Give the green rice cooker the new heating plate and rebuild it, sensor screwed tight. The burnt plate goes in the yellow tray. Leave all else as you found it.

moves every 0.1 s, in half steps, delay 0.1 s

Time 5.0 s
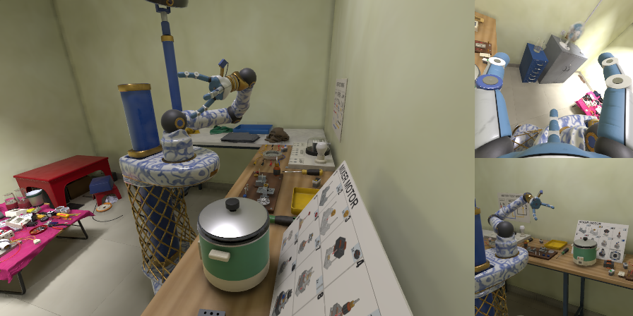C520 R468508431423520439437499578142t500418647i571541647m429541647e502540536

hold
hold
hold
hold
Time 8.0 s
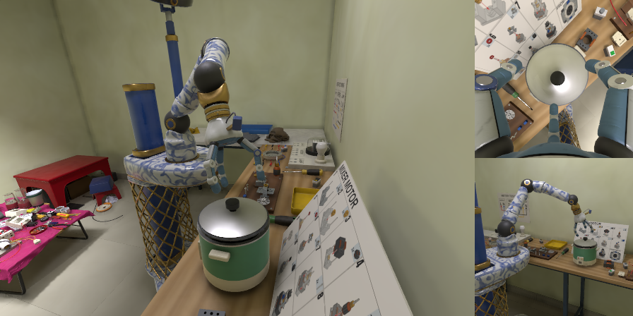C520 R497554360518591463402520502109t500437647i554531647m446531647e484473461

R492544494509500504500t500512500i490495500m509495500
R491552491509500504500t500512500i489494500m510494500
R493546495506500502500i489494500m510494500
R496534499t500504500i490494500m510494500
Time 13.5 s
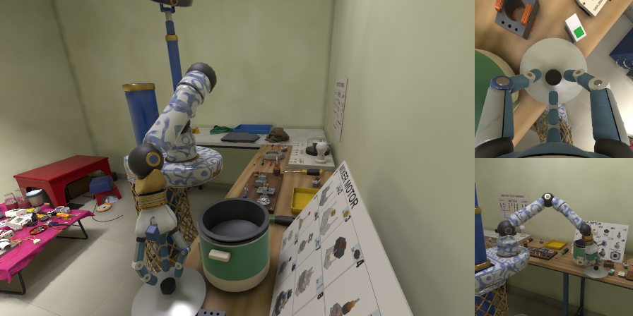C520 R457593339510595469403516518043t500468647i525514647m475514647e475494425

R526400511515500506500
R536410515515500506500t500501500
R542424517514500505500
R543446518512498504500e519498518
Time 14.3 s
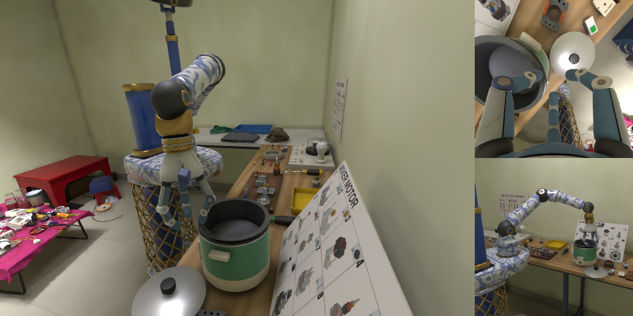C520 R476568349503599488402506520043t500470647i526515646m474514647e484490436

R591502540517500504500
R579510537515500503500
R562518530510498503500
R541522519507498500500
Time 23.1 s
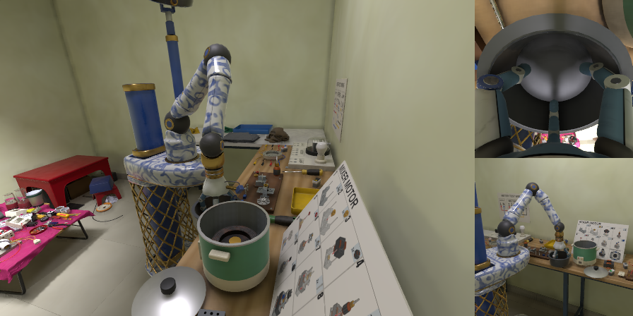C520 R481606404500600499416500446081t500452647i543525647m459524647e487478454

R501450498500502500500t500511500i490494500m510494500
R502430494502506501500t500512500i490494500m510494500
R504414483502516501500t500512500i489494500m509494500
R510406473500526500500t500504499i495497499m505497499
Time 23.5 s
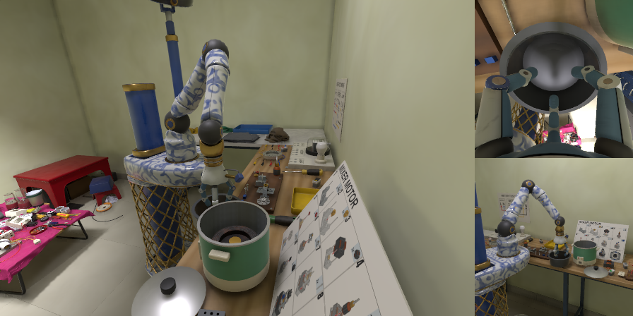C520 R481592403500600500413500451054t500466647i532518647m470517647e484473462

R516410457500540500500t500508498i489494497m511494497
R519420442502550501500t500502500i497498500m502499500
R522440427502554501500t500504499i496498499m504498499
R526458415500556500500t500499501i502501501m497502501
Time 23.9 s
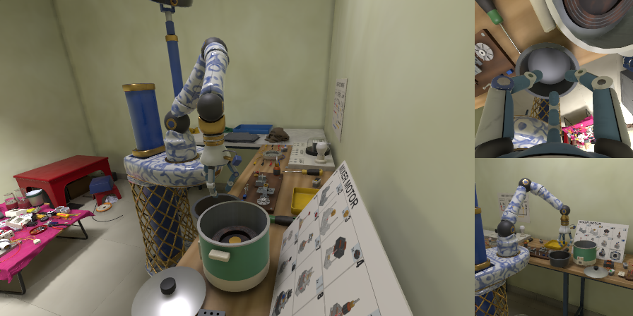C520 R485575391500600500401500483041t500471646i525515646m476514646e485474463

R530476406500556500500
R532488400500556500500
R531500402500552500500
R529508408498548499500
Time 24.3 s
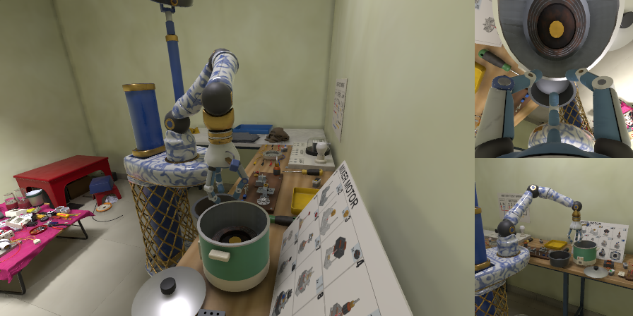C520 R492571371499600501403499523044t500470647i526515646m474515646e492487449

R523520426498538499500
R518532447498526499500
R509534470498516499500
R504528488
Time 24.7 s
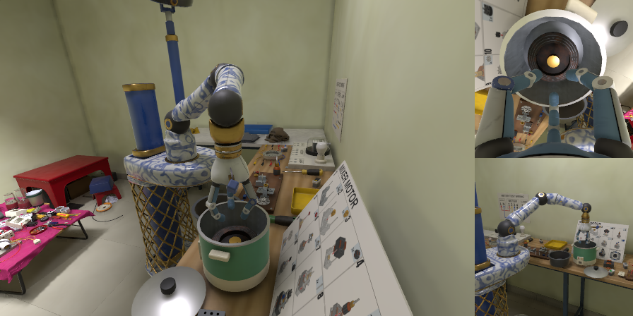C520 R496577359499600501410499544044t500470647i526515646m474515646e492497438

R501514496
hold
R500500500
hold
hold
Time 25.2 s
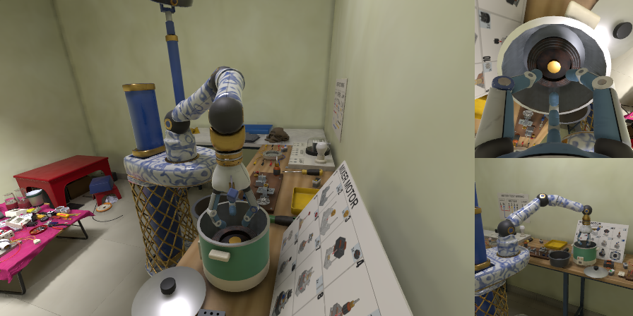C520 R496579358500600500410500544044t500470647i526515646m474515646e493498438

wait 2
R500524500e510516500
R500550500
R500562500
R498560499
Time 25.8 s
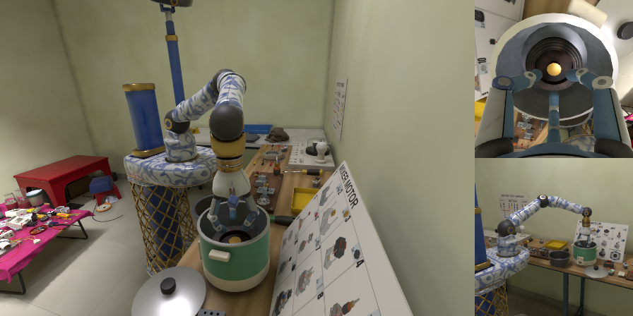C520 R496584358500600500410500544044t500470647i526515646m474515646e494501437

R500546500
R500528500
R500514500
hold
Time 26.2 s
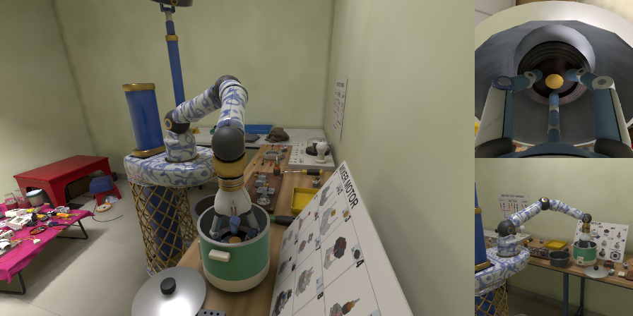C520 R496595358500600500410500544044t500470647i526515646m474515646e495506435

hold
hold
R500500500500496500500t500506500i496498501m504497501
R500502500500492500500t500512500i491495501m509495501
R500502500500492500500t500513500i490494500m510494500
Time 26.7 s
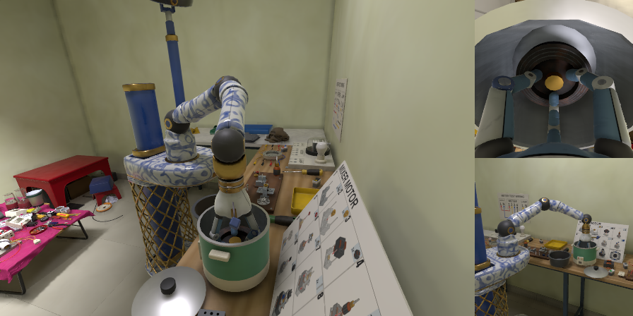C520 R496595358500600500409500542040t500473647i525514647m475514647e495506435

R500500500500488500500t500503499i494496499m506497499
R500498500500476500500t500504498i495497497m506497497
R500500500500458500500t500508495i491494494m511494494
R500500500498428499500t500508496i491495495m510495495
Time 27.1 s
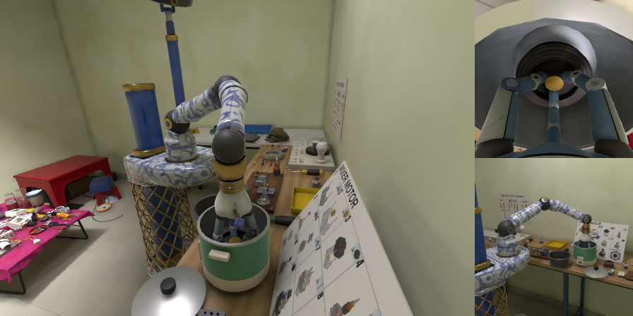C520 R496595358500600500404500529028t500479647i519511647m480511647e494505435

R500498500498404499500t500507497e488484496
R499498502500394500500t500507497i492494496m511494495
R500498500500392500500t500509497i491494496m512494495
R498498499500390500500t500510496i489493495m513493494
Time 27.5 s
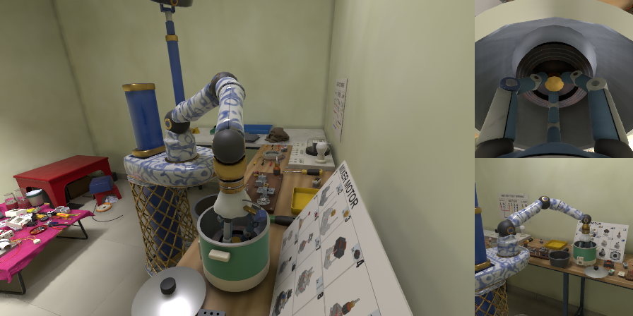C520 R496595358500600500405500469027t500480646i519511646m480511646e492502434

R498498499500390500500m514493494
R498498499501392498500i489493495e481486492
R498500499501392498500t500511495
R498500499500392500500m514494493
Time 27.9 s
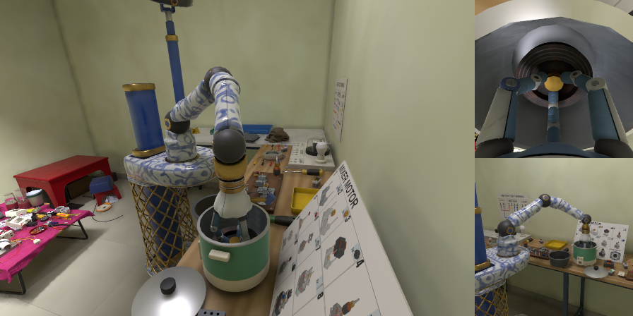C520 R496595358500600500467500406026t500479646i518510646m480510646e487498431

R500498500498392499500
R500500500498392499500
R501500498500390500500
R501500498500392500500
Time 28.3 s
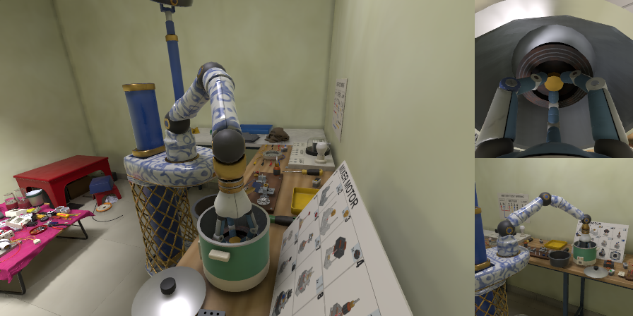C520 R496595358500600499536499407026t500479646i519510646m481510646e483495430

R501500498501392498500
R501500498501392498500e479496488
R501500498500392500500m512493495
R501500498500392500500
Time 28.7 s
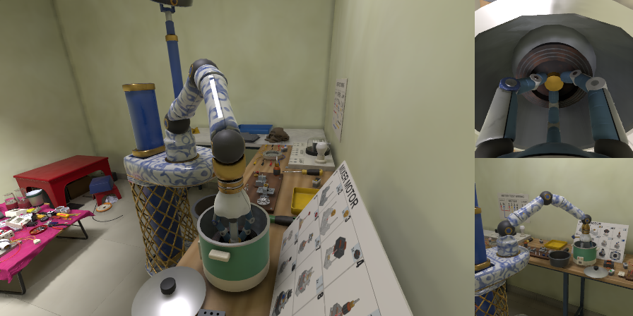C520 R496595358500600500593500462026t500479646i519510646m481510646e477493427

R501500498500392500500
R501500498500392500500
R502500501501390498500
R502500501501392498500
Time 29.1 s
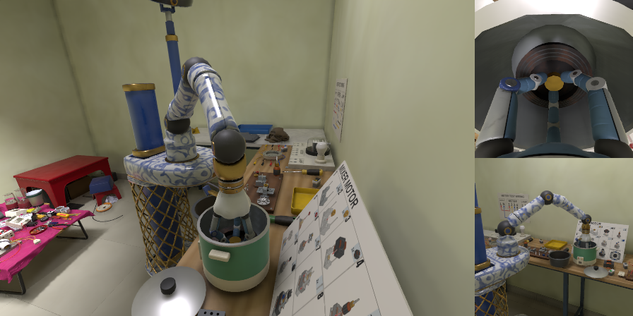C520 R496595358500600500586500550026t500479646i519510646m481510646e470491424

R502500501501392498500
R502500501500392500500
R502502501500398500500e481500492
R502500501501436498500
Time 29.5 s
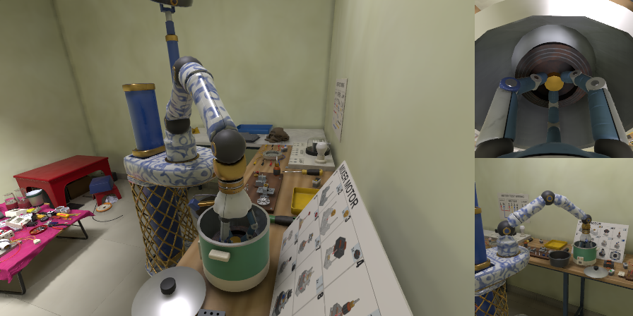C520 R496595358499600500524500597026t500479646i519510646m481510646e465491421

R502500501501478498500
hold
hold
R502500501500504500500t500508497i491495496m509494496
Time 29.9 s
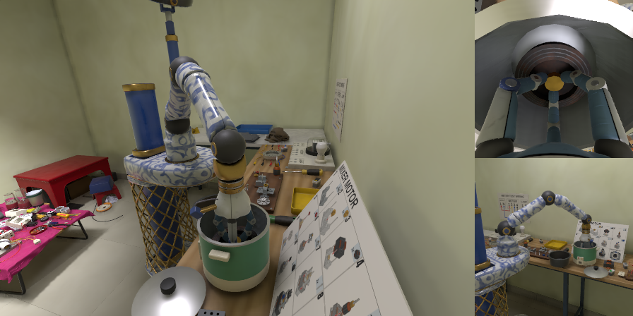C520 R496595358500600500505500600026t500479646i519510646m481510646e464491421

R502500501500512500500t500503499i497498499m503498499
R502498501500526500500t500499500i501500500m499500500
R500498500500544500500t500499500i501501500m499501500
R500498500500574500500t500498500m498501500
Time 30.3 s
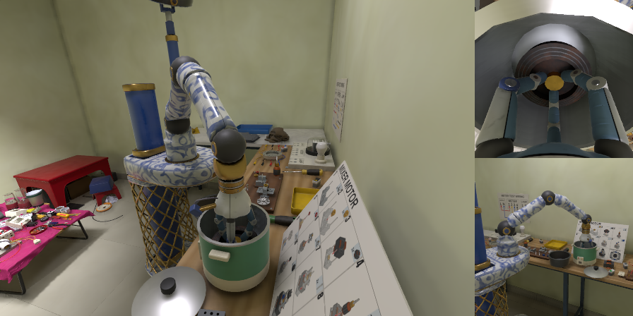C520 R496595358500600500523500597030t500478646i522510647m480511647e465491421

R500498500500598500500t500498500i501502500m498501500
R499498502500608500500t500494500i504504500m495503500
R499498502502608501500t500493500i505504500m494503500
R500498500502608501500t500495500i504503500e533506516
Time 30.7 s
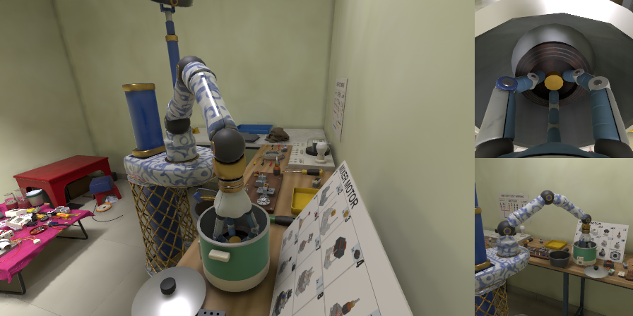C520 R496595358500600500584499554039t500472647i525513647m476514646e470491424

R501498498499610502500
R503498500499610502500
R500500500500610500500
R498500499500608500500
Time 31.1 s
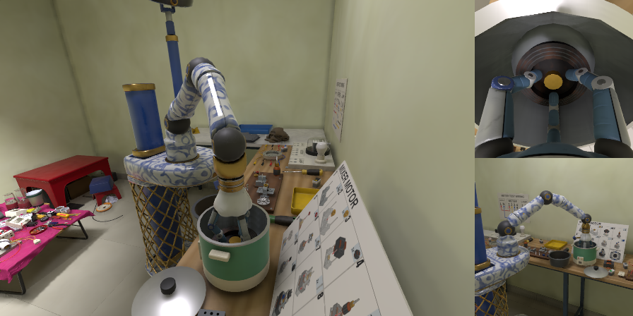C520 R496594358500600500597500475044t500470647i527515647m473515647e476492427

R499500502502608501500
R500500500502608501500
R500500500500610500500
R500500500500610500500
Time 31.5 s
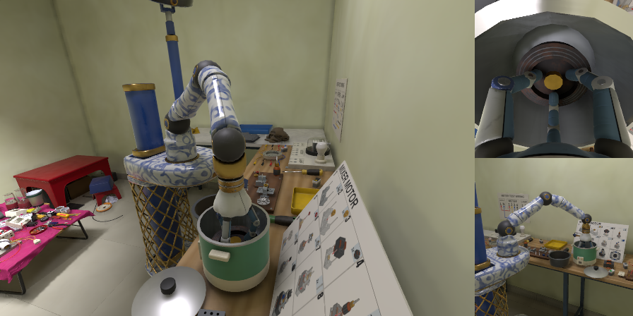C520 R496594358500600500547500412044t500470647i527515647m473515647e481495429

R500498500500608500500e530514514
R500500500499608502500
R500500500499610502500
R498500499500610500500
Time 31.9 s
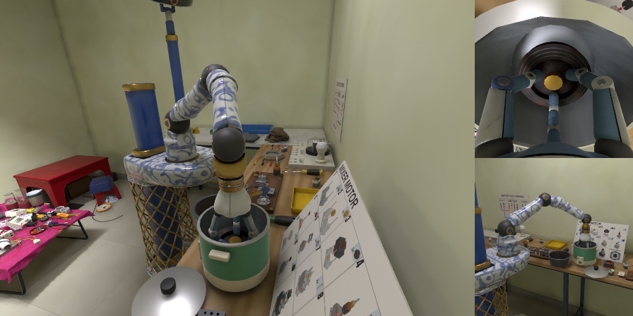C520 R496594358500600500468500405044t500470647i527515647m473515647e487498432

R500500500500610500500
R500500500500610500500
R500500500500608500500
R500498500502608501500e522522511
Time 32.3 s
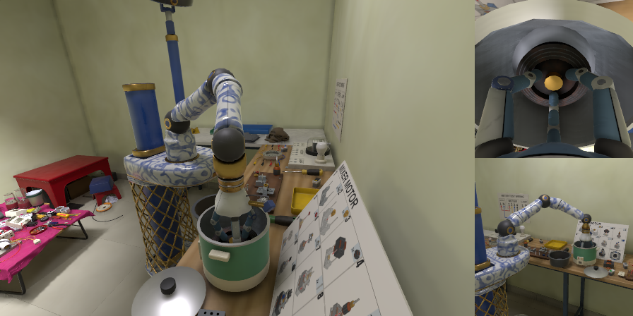C520 R496594358500600500409500459044t500470647i527515647m473515647e491501434

R500500500502610501500
R500500500500610500500
R499500502500602500500
R500500500500564500500
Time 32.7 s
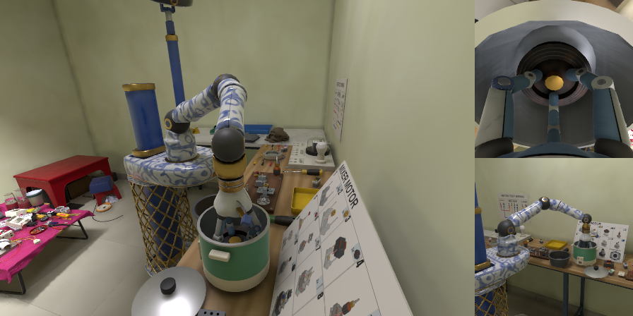C520 R496594358500600500407500537044t500470647i527515647m473515647e495505435

R500500500499522502500
hold
hold
R500502500500496500500t500503500i497499500m502499500
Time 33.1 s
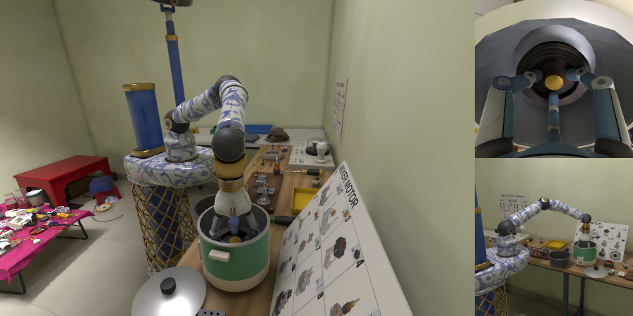C520 R496594358500600500411500546044t500470647i527515647m473515647e495505436

R500504500500492500500t500508500i492496500m507496500
R500504500500490500500t500512500i489494500m510494500
R500502500500488500500t500512500i489494500m511494500
R500500500500474500500t500502499i497498499m503499499
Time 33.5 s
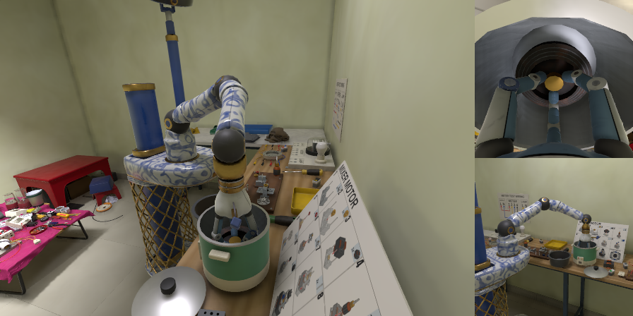C520 R496595358500600500408500540028t500479647i519511648m480511647e495505435

R500500500501456498500t500504497i493496496m507496496e495498497
R500502500501430498500t500509495i488492493m512494493
R500500500500406500500t500510495i487491492m513493493
R500498500500394500500
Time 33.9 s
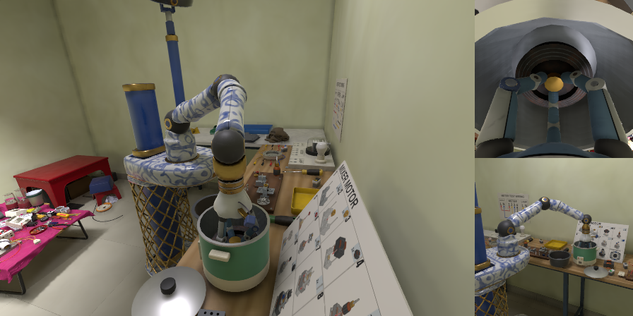C520 R496595358500600500400500491026t500479646i518511646m480510646e493504434

R500498500500392500500i489492494
R500498500498392499500e483482493
R499498502500390497500
R498498499501390498500
